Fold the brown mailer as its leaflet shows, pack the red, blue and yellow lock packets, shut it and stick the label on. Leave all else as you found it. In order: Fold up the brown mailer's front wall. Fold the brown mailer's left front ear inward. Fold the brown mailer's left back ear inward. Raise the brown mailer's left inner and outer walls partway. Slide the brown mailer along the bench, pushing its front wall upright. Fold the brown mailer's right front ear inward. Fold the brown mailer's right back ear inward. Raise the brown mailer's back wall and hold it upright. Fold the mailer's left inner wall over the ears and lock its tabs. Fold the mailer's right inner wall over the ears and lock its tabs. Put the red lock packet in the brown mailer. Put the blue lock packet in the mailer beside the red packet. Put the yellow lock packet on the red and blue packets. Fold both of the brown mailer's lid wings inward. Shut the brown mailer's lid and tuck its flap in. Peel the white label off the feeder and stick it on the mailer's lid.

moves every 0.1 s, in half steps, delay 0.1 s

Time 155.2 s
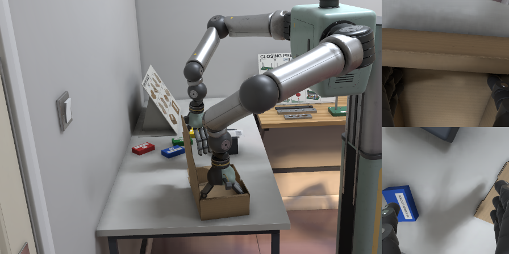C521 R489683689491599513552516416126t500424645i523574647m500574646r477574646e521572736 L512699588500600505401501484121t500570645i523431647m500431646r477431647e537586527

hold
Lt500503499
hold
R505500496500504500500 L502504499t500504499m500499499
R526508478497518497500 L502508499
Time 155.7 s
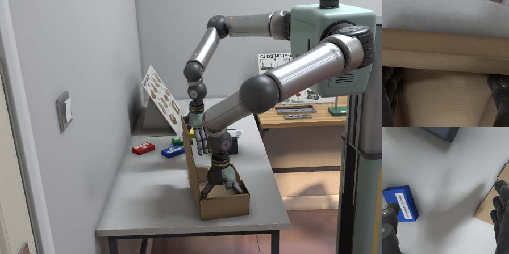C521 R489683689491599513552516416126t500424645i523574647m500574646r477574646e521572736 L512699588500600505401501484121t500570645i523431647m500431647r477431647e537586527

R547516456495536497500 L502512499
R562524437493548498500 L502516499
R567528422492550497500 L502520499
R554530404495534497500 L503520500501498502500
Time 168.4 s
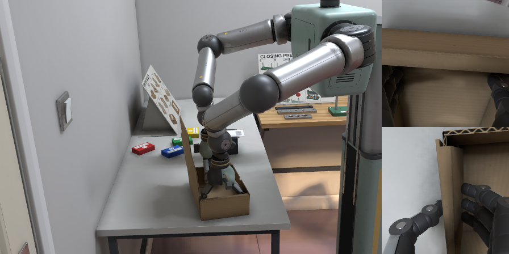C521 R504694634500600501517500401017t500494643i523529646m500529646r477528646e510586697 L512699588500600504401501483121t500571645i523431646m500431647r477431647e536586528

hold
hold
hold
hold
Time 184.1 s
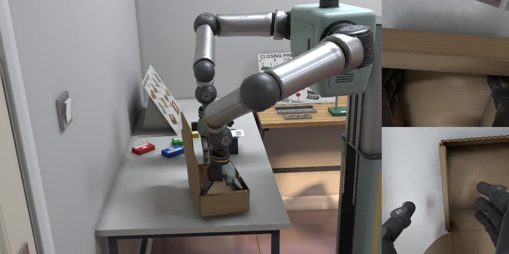C521 R502673633500600500519500402085t500448645i523550647m500551647r477550647e508565697 L512696588499600505402500482121t500570645i523431647m500431647r477431647e537584526

L501514502t500514494
L503508500
L503502500
hold
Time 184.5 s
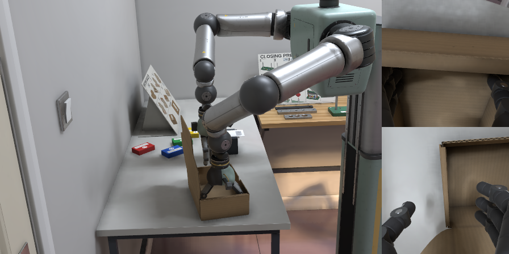C521 R502673633500600500519500402085t500448645i523550647m500551647r477550647e508565697 L512699588499600505402500482121t500570645i523431647m500431647r477431647e537586527

Li500494499
Lt500504498i500501500m500499499r500500499
Lt500497499i500506500m500505500r500505500
L503500500t500492500i500510500m500509500r500509500
Lt500489500i500512500m500512500r500511500
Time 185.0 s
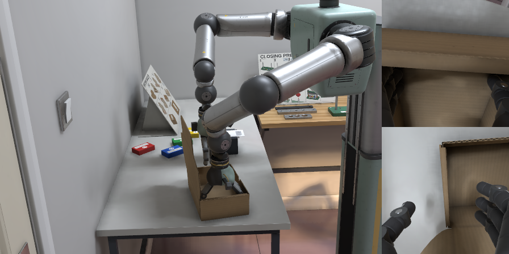C521 R502673633500600500519500402085t500448645i523550647m500551647r477550647e508565697 L512699588500600505402501482119t500570645i523432647m500433646r477433646e537586527

Lt500490500i500513500m500512500r500512500
Lt500492500i500512500m500505500r500505500
Lt500493500i500507501m500505500r500505500
Lt500494500i500506501r500504500
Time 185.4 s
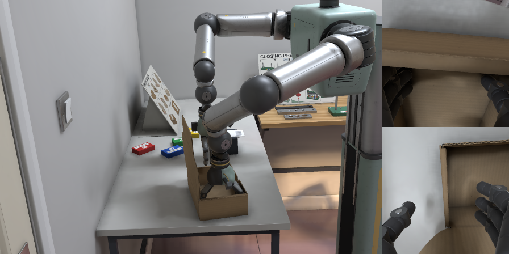C521 R502673633500600500519500402085t500448645i523550647m500551647r477550647e508565697 L512699588500600505402501482096t500560645i523443646m500445646r477445647e537586527

Lt500497501i500507501m500505500r500505500
Lt500485501i500515501m500512500r500511500
Lt500473499i500521500m500517500r500516500
Lt500473498
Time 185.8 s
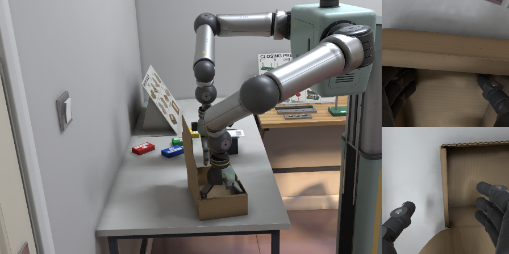C521 R502673633500600500519500402085t500448645i523550647m500551647r477550647e508565697 L512699588500600505402501482085t500554646i523446646m500451646r477451646e537586527

Lt500483498i500510500m500504500r500505500
Lt500498499i500500501m500496500r500496500
L502494499t500515500i500496501m500491500r500492500
L503468500t500508500i500503501m500499500r500499500
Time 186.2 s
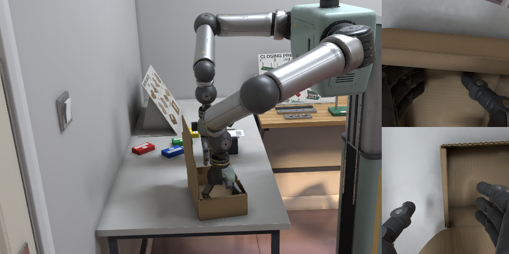C521 R502673633500600500519500402085t500448645i523550647m500551647r477550647e508565697 L512699588500600505402501482053t500532645i523459646m500462647r477462647e537586527

L504446502t500508500i500501500m500499500r500499500
L504458502t500507500i500497500m500497500r500497500
Lt500510500i500492500m500492500r500492500
Lt500510500i500491500m500491500r500491500
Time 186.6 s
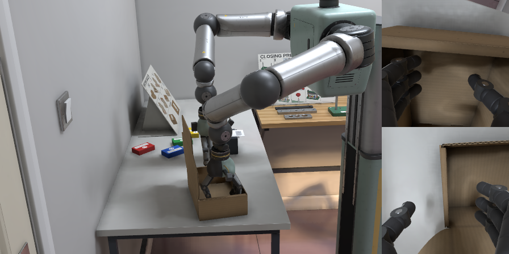C521 R502673633500600500519500402085t500448645i523550647m500551647r477550647e508565697 L512691588499600505402500482067t500543645i523458647m500458647r477458647e537582525

Lr500494500
hold
L504474502
L507404502
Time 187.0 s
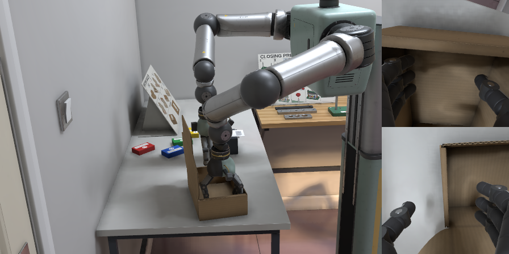C521 R502673633500600500519500402085t500448645i523550647m500551647r477550647e508565697 L512691588499600505402500482084t500552645i523450647m500449647r477450647e537582525

R501498502 L510360505
R501498502499502498500 L518396508
L523456511
L514488509
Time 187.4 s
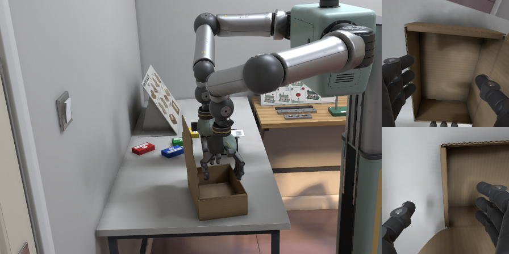C521 R502672633500600500518500402085t500448645i523550647m500551647r477550647e508565697 L514670589499600505402500482085t500552645i523450647m500449647r477449647e539571521

hold
hold
R503498500
hold
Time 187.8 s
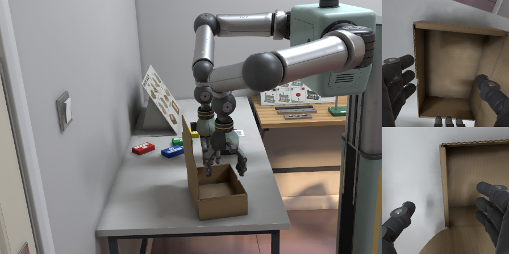C521 R502673633501600500518500402085t500448645i523550647m500551647r477550647e508565697 L516669590499600505402500482085t500552645i523450647m500449647r477449647e538570522

hold
R503496500 L504498502
hold
hold
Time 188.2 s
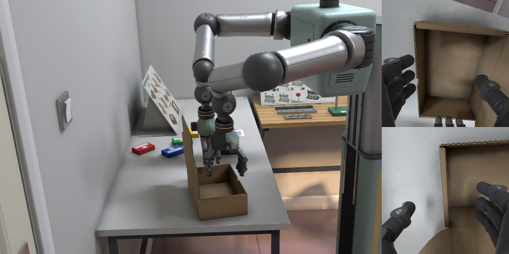C521 R502672633501600500518500402085t500448645i523550647m500551647r477550647e508565697 L516669590499600505402500482085t500552645i523450647m500449647r477449647e538570522

hold
B500494500
B501482499
B502471499
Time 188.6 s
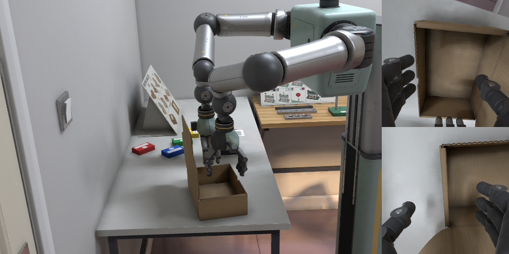C521 R502672633501600500518500402085t500448645i523550647m500551647r477550647e508565698 L516669591499600506402500482085t500552645i523450647m500449647r477449647e538570523

R501498513498500501500 B502469499
B502479499
hold
hold
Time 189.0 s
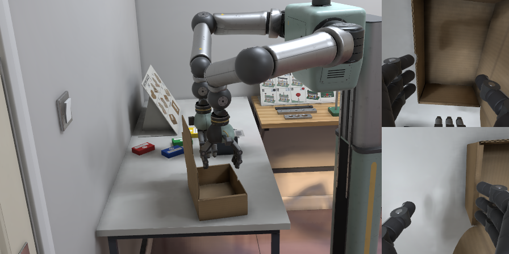C521 R499672648500600499518499402085t500448645i523550647m500551647r477550647e506565710 L513668605499600504402500482085t500552645i523450647m500449647r477449647e536570534

hold
L505500493
R499500508
hold
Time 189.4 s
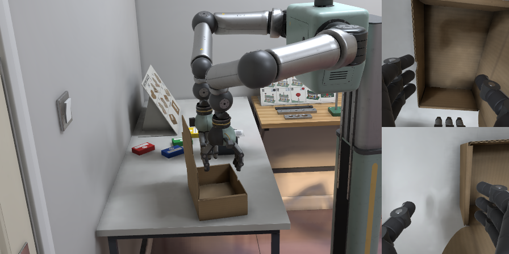C521 R500672643500600500518500402085t500448645i523550647m500551647r477550647e506565709 L514669601499600506402500482085t500552645i523450647m500449647r477449647e536570533

hold
hold
hold
hold
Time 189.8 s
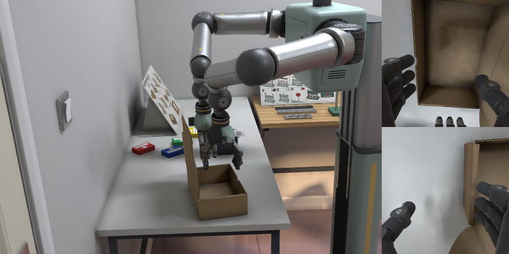C521 R500672645500600500518500402085t500448645i523550647m500551647r477550647e506565709 L513669603499600505402500482085t500552645i523450647m500449647r477449647e536570534

R477502531498494504500t500501500i500499500m500499500r500499500 L515496468
R450508565497488508500 L528494438
R432512589495484510500 L538492413497500500500
R424512598494482511500e519494582 L543492401
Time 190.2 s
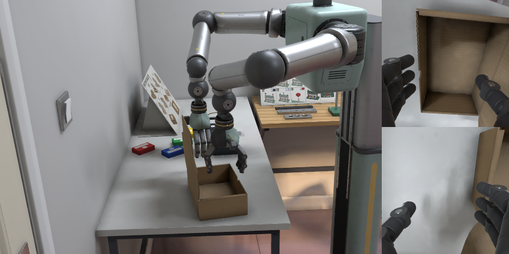C521 R493674653497600498524499403084t500449645i523550647m500550647r477550647e507564715 L517668593499600505402500482085t500552645i523450647m500449647r477449647e541570528

R420512602492480512500 L545492397497500500500
R417512602493480514500 L545492394497500500500e592492432
R418512601495480512500 L547492395496502498500e595490438
R418514601495480512500e528524566 L545494397e598496448
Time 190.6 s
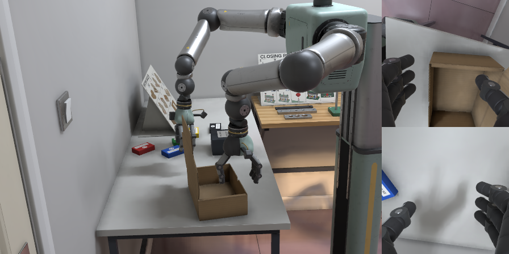C521 R474677675488599493538498407084t500449645i523550647m500550647r477550647e512564734 L526667570499600503402500482085t500552645i523450647m500449647r477449647e560568511

R418514601495480512500 L545494397e605502456
R420514602495480512500 L544492398497500500500e604504464
R420512600493480514500 L535492419497500500500e581502480
R417514602493480514500e514526522 L526496442
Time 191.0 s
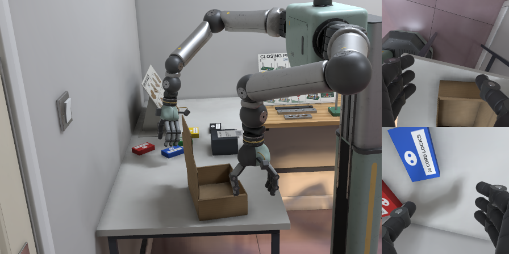C521 R456680697482597487551498414084t500449645i523550647m500550647r477550647e518567746 L535665548499600501401500483085t500552645i523450647m500449647r477449647e583568500

R417514602495480512500e511538512 L513498473
R420514600495480512500e500534497 L503498492
R436512582496484511500
R455506558497490508500
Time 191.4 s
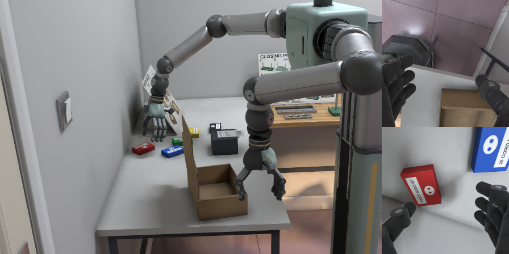C521 R439683719476595479564499423084t500449645i523550647m500550647r477550647e520573749 L537665542500600501401500483085t500552645i523450647m500449647r477449647e592568499

R478500527498494504500
R495498507500498503500
R503496500
hold
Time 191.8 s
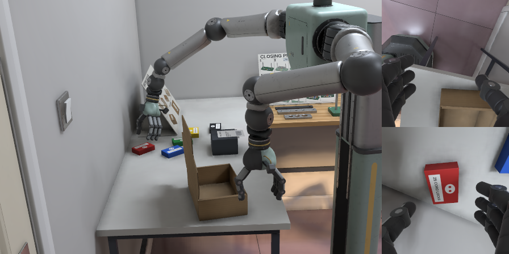C521 R434684724475594477567500425084t500449645i523550647m500550647r477550647e519576747 L537665542500600501401500483085t500552645i523450647m500449647r477449647e592568499

hold
hold
R502498499 L500500500
hold
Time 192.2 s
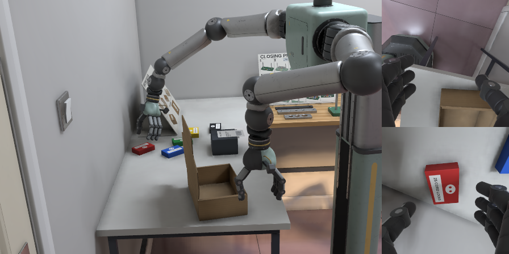C521 R434684724474594477566500425084t500449645i523550647m500550647r477550647e519576747 L537665542500600501401500483085t500552645i523450647m500449647r477449647e592568499

L500498500
hold
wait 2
R496520498500498500500t500503500i500497500m500497500r500497500
R492540497500496500500t500505500i500495500m500496500r500496500
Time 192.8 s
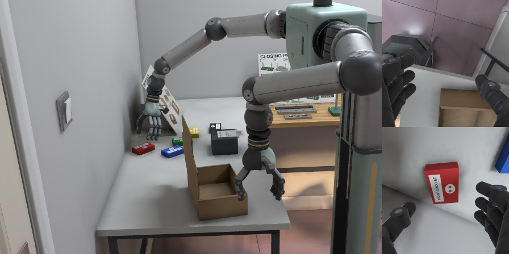C521 R434684724474594477566500425084t500449645i523550647m500550647r477550647e519576747 L537665542500600501401500483085t500552645i523450647m500449647r477449647e591568499

R491550492i500495500r500496500
R489546491i500495500m500496500r500496500
R492536491t500502500i500495500m500496500r500495500
R495524494t500502500i500495500m500496500
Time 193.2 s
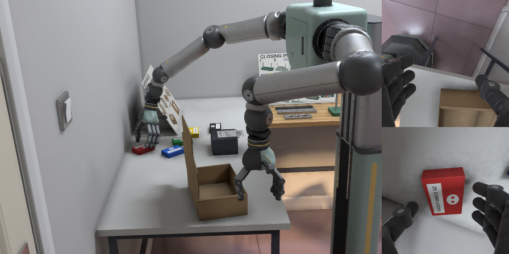C521 R432694722475594477568500426076t500453645i523545647m500546647r477546647e516584740 L537665542500600501401500483085t500552645i523450647m500449647r477449647e591568499

R500512497t500503500i500495500m500495500r500495500
Rt500503500i500495500r500495500
Rt500505500i500495500m500495500r500495500
Rt500505500i500495500m500495500r500495500
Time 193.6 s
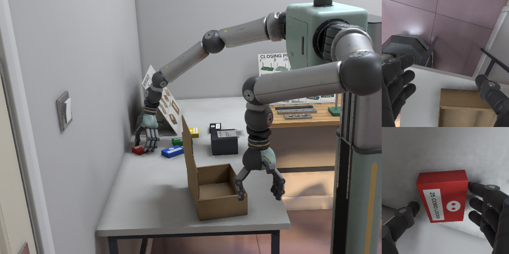C521 R431697721475594477568500426069t500455645i523540646m500541647r477540647e515587737 L537665542500600501401500483085t500552645i523450647m500449647r477449647e591568499

Rt500505500m500495500r500495500
Rt500505500i500495500m500495500r500495500
Rt500505500m500495500r500495500
Rt500505500i500495500m500495499r500495499
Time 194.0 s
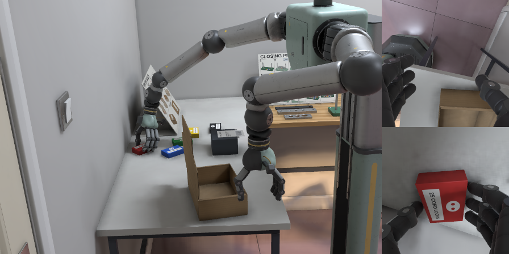C521 R431697721475594477568499426058t500460645i523539646m500536647r477535647e515587737 L537665542500600501401500483085t500552645i523450647m500449647r477449647e591568499

Rt500505500i500495500m500494499r500495499
Rt500499500m500499500r500499500
Rt500499500i500495500
hold
Ri500495500
hold
Ri500495500
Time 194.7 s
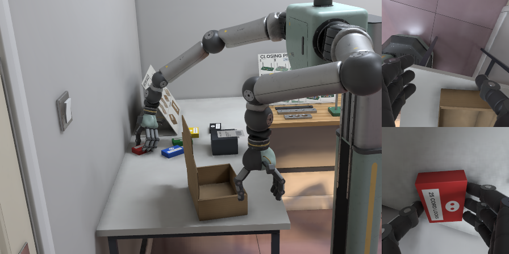C521 R431697721475594477568500426055t500461645i523535646m500533647r477532647e515587737 L537665542500600501401500483085t500552645i523450647m500449647r477449647e591568499

hold
Ri500495500
hold
Ri500495500
hold
Ri500495500
Rt500502500i500499500m500499500r500499500
Rt500506499i500498499m500497499r500497499
Rt500510499i500496500m500495499r500495499
Rt500510498i500494499m500494499r500495499
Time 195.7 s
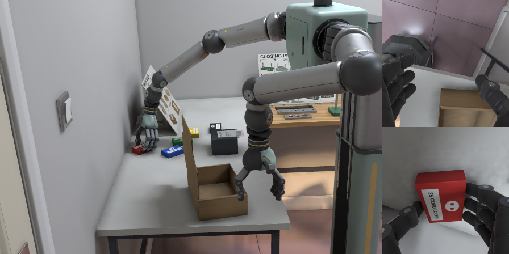C521 R431697721475594477568500426054t500461645i523533646m500533647r477532647e515587737 L537665542500600501401500483085t500552645i523450647m500449647r477449647e591568499

Rt500510498i500493499m500494499r500494499
R504494502501498502500
R509464495501496502500t500509499m500493499
R520432483500494500500
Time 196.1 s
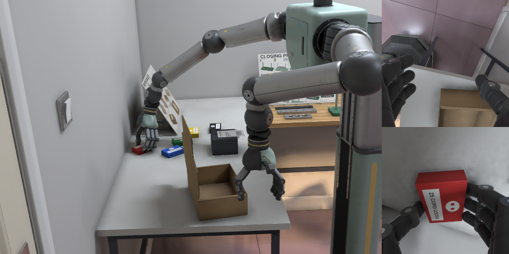C521 R431697721475594477568500427051t500463644i523532646m500532647r477531646e515587737 L537665542500600501401500483085t500552645i523450647m500449647r477449647e591568499

R547428456500486500500
R574446427500478500500r500499501
R588464412500474500500
R588472407500472500500
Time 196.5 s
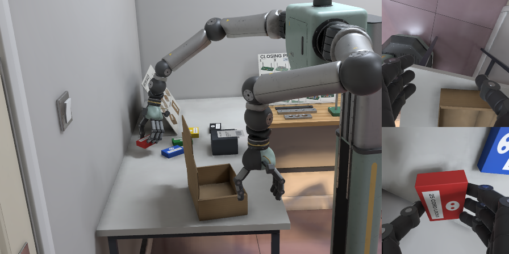C521 R440684712477594475575500434051t500463645i523532646m500532647r477527646e519575748 L537665542500600501401500483085t500552645i523450647m500449647r477449647e591568499

R588476407499472498500
R588476407499472498500
R588478409499472498500
R591476407499472498500
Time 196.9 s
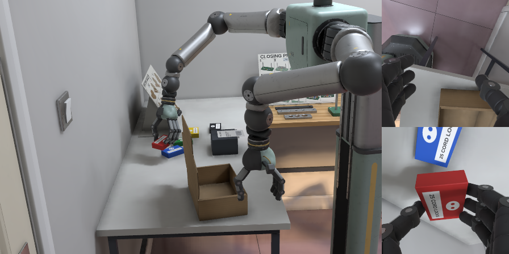C521 R459679692483594471587501450051t500463645i523532646m500532647r477527647e522570752 L537665542500600501401500483085t500552645i523450647m500449647r477449647e591568499

R590476408500474500500
R588476407500472500500
R588478409499472498500
R588478409499472498500e476490460
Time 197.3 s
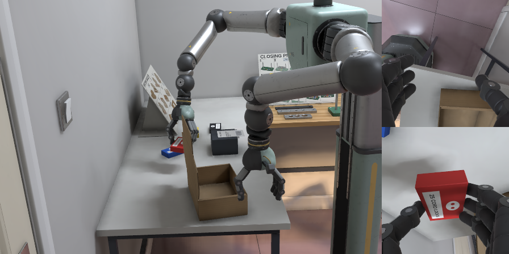C521 R478674671489594468595501470051t500463645i523532646m500532647r477527647e520568749 L537665542500600501401500483085t500552645i523450647m500449647r477449647e591568499

R587478408499472498500e471486448
R583478403500472500500
R566484397500474500500
R550492387499474498500
